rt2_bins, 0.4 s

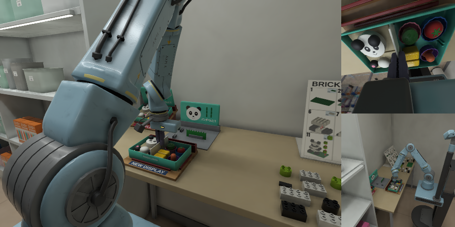R 466 112 66, 1 0 -100, 0 -100 0, 2. Base. Camera -58 -221 367, 84 46 -30, 47 -88 -3

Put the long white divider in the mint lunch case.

0 128 127 120 128 128 128 255 128 128 128
